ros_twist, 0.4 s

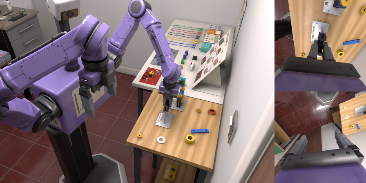R 377 -194 491, 0 0 -100, 0 100 0, 94. L 407 268 127, 0 0 -100, 99 17 0, 20. Base. Camera 729 -564 941, -40 66 -64, 85 52 0

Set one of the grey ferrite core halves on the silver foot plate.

right_twist: {linear: {x: 0.000, y: 0.000, z: 0.000}, angular: {x: 0.00, y: 0.00, z: 0.00}}
right_gripper: {position: 0.094}
left_twist: {linear: {x: 0.001, y: 0.000, z: -0.057}, angular: {x: 0.00, y: 0.00, z: 0.00}}
left_gripper: {position: 0.000}
cmd_vel: {linear: {x: 0.000, y: 0.000}, angular: {z: 0.000}}
